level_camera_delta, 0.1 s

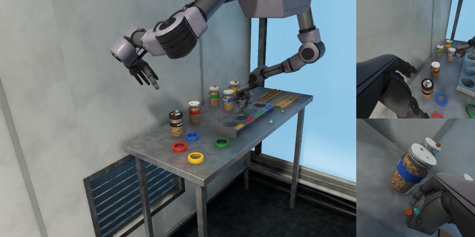R 328 656 1684, 0 100 0, -73 0 69, 12, tips 15 28 124, 22 65 126, 5 44 74, -11 40 66, -27 38 59. L -118 366 1241, 49 87 7, 15 0 -99, 96, tips 15 12 123, 26 -105 124, 5 -106 125, -16 -106 122, -40 -102 103. Base. Camera 687, -3 39 92, 100 7 0

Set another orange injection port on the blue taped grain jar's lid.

R500509500500500500499t500501500i500499500m500500500r500500500l500500500 L500500500t500500500
